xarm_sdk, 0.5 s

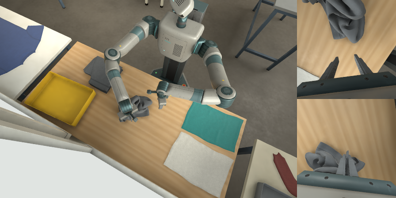R 733 -36 897, 0 0 -100, 87 -49 0, 7. L 530 106 912, 0 0 -100, -82 -57 0, 64. Base. Camera 939 215 1986, -34 -17 -92, -48 88 1
right.set_servo_cartesian([732.7, -35.8, 896.8, 180.0, 0.2, 60.9])
right.set_gripper_position(50)
left.set_servo_cartesian([529.8, 105.5, 912.4, 179.8, 0.2, -55.5])
left.set_gripper_position(426)
base.move(0.0, 0.0, 0.0)

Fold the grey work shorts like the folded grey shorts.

right.set_servo_cartesian([744.2, -62.4, 906.7, 180.0, 0.2, 54.4])
right.set_gripper_position(35)
left.set_servo_cartesian([536.0, 80.8, 902.5, 179.9, -0.1, -55.5])
base.move(0.1, 0.0, 0.0)
